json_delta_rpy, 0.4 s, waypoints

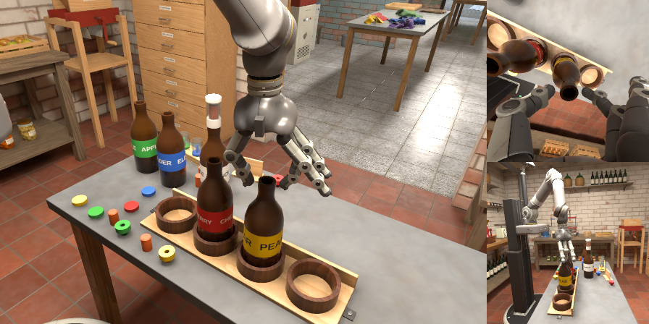R 458 -388 240, 3 -7 -100, 43 -90 7, 50, tips 0 -36 176, 30 114 166, 0 37 178, -30 114 166. Camera -15 -685 612, 68 51 -52, 61 -79 3

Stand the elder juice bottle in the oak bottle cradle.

{"arm": {"position": {"x": 9.3, "y": 36.0, "z": 42.8}, "rotation": {"roll": 0.0, "pitch": 0.1, "yaw": 0.0}, "grip": 0.35, "thumb": {"thumb_x": 0.0, "thumb_y": -2.5, "thumb_z": 0.1}, "index": {"index_x": 0.0, "index_y": 10.5, "index_z": -8.3}, "middle": {"middle_x": 0.0, "middle_y": 0.1, "middle_z": 0.3}, "ring": {"ring_x": 0.0, "ring_y": 10.5, "ring_z": -8.3}}}
